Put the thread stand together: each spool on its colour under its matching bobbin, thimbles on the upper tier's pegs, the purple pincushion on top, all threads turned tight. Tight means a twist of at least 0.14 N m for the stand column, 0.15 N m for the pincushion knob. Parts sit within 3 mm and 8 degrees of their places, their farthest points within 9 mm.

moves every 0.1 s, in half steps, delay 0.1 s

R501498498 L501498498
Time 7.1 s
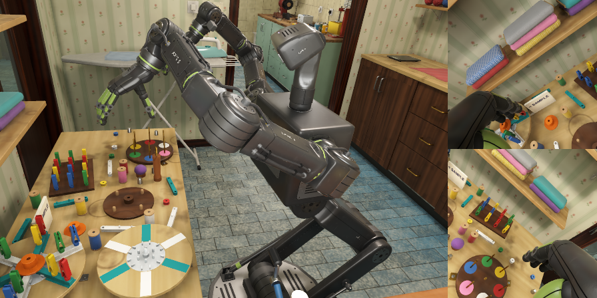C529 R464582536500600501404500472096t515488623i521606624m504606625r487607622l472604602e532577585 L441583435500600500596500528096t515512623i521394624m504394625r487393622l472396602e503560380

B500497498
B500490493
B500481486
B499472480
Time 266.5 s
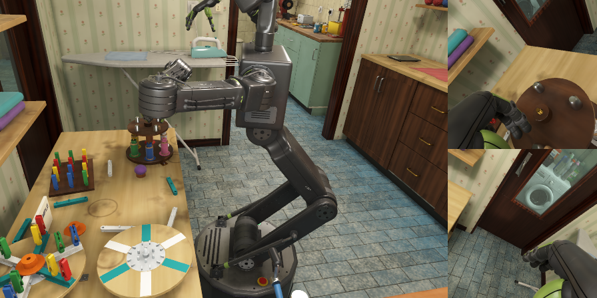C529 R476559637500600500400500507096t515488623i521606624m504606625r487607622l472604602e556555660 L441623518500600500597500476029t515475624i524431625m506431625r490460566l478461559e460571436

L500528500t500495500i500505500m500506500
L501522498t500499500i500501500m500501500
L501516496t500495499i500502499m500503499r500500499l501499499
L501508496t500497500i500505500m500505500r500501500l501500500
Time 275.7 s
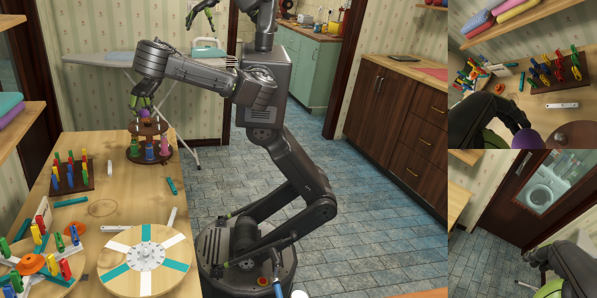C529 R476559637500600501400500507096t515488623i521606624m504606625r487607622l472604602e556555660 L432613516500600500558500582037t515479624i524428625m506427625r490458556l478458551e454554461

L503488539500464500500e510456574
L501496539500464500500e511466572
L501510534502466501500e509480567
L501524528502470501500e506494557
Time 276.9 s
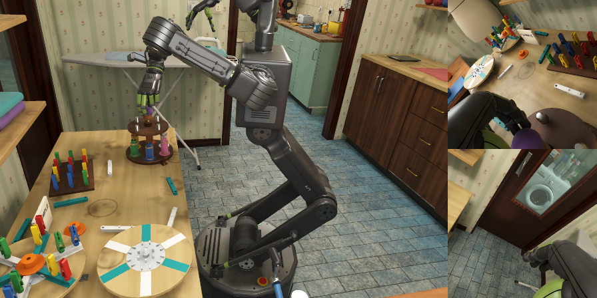C529 R476559637500600501400500507096t515488623i521606624m504606625r487607622l472604602e556555660 L432618529500600500517500598037t515479624i524428625m506427625r490458556l478458551e456543487

L500518500
L501514498
L503510497
hold
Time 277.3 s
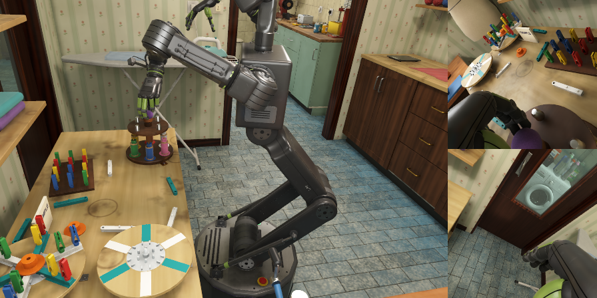C529 R476559637500600500400500507096t515488623i521606624m504606625r487607622l472604602e556555660 L432622529500600500517500599037t515479624i524427625m506427625r490458556l478458551e455545488

L501502496500500500500
hold
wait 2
L501502496500516500500
L499502496500538500500t502486497r500499500
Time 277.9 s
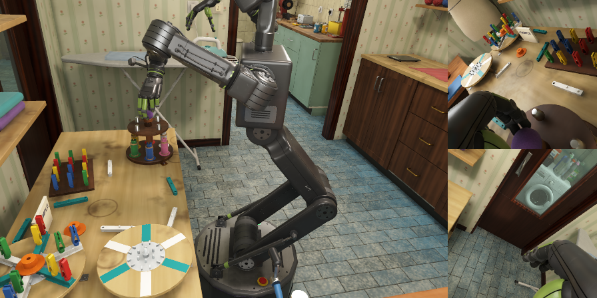C529 R476559637500600500400500507096t515488623i521606624m504606625r487607622l472604602e556555660 L432622529500600500519500598037t515479624i524427625m506427625r490458556l478458551e455545487

L499502496500566500500
L499502496500592500500e508478458
L499502496498604499500
L499502497498606499500
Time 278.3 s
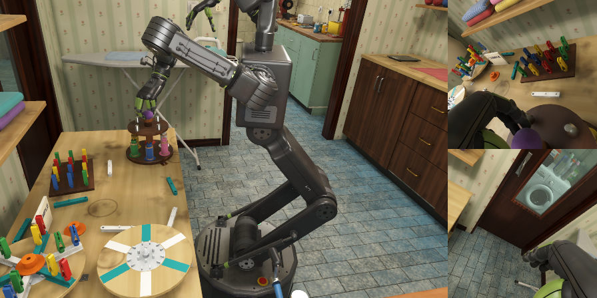C529 R476559637500600500400500507096t515488623i521606624m504606625r487607622l472604602e556555660 L432622529500600500568500573037t516479624i524427625m506428625r490457556l478458551e457541477

L499502497501606498500e511492415
L499502497501606498500
L501502498500606500500e517510402
L501502498500606500500
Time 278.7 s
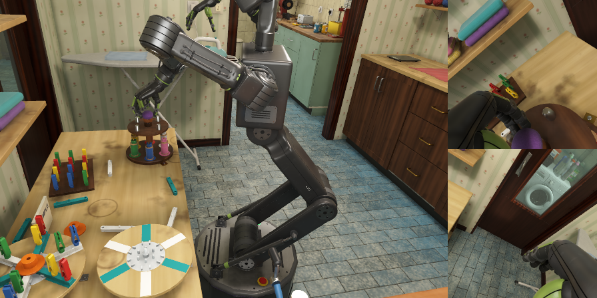C529 R476559637500600500400500507096t515488623i521606624m504606625r487607622l472604602e556555660 L432622529501600500600499503037t516479624i524428625m506428625r490457556l478458551e460541457

L501502498500596500500e521520416
L501504496502586501500e522506442
L501504496500580500500
L501502496500570500500
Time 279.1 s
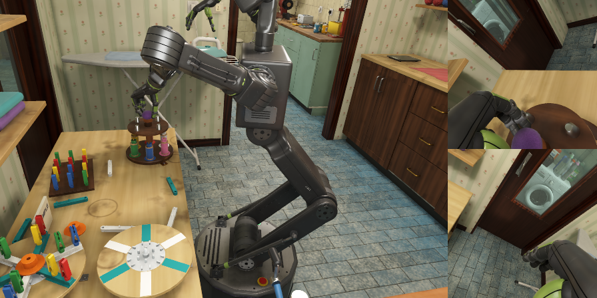C529 R476559637500600500400500507096t515488623i521606624m504606625r487607622l472604602e556555660 L432622529500600500583500443037t516479624i524427625m506428625r490457556l478458551e463543446

L501502498500562500500
L501502498502558501500e495544473
L501502498503560499500e485584465
L501502498501566498500e478604473
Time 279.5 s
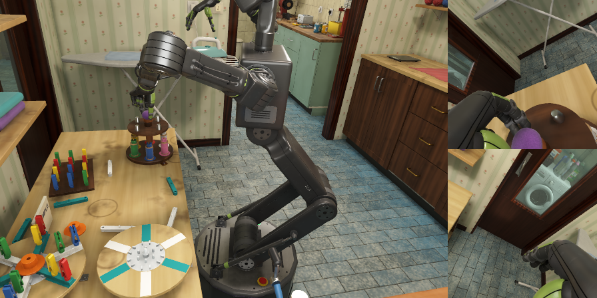C529 R476559637500600500400500507096t515488623i521606624m504606625r487607622l472604602e556555660 L432622529499600500546500411037t516479624i524427625m506428625r490457556l478458551e464547440

L501502498500568500500e476604490
L500502500500576500500e476592509
L501502498501590498500
L503502499501600498500
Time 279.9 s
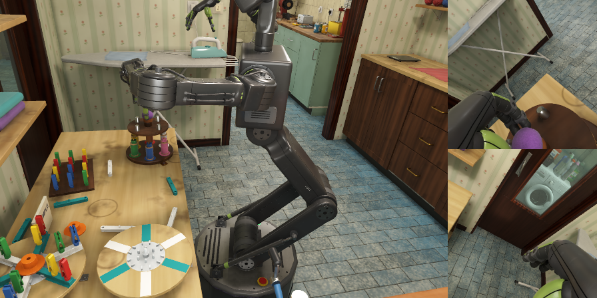C529 R476559637500600500400500507096t515488623i521606624m504606625r487607622l472604602e556555660 L432622529500600499488499401037t517479624i524427625m506428625r490457556l478458551e458572440

L503502499500604500500
L503502499500606500500t499486497m500505499e465516589
L503502499501608498500e470496598
L503500499501608498500
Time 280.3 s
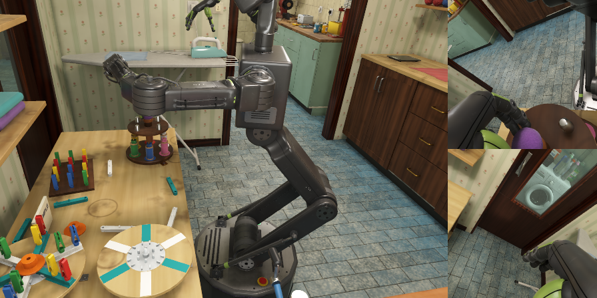C529 R476559637500600501400500507096t515488623i521606624m504606625r487607622l472604602e556555660 L432622529499600500428499431037t517479624i524427625m506428625r490457556l478458551e452576453

L503500499500606500500e482494600
L503502499500606500500e491476592
L503500499500608500500e500454585
L501500498499606502500e507446572
